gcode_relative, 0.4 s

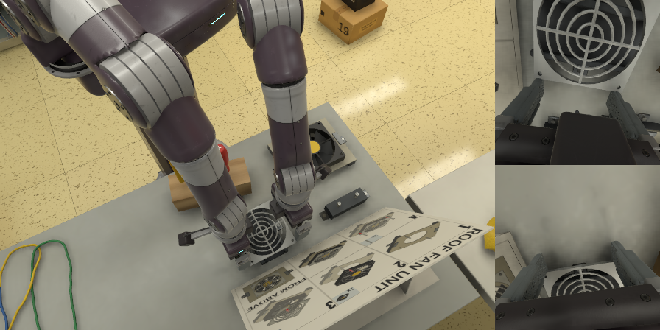R 441 -185 25, 0 -2 -100, -96 29 -1, 94. L 485 -44 26, 1 1 -100, -96 29 -1, 94. Base. Camera 642 -281 821, -36 29 -88, 69 72 -5

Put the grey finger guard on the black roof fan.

T1 G91 G1 X-0.2 Y0.2 Z9.9
T2 G91 G1 X-0.2 Y0.3 Z9.1 A-0.2 B0.0 C-0.2 S94.0
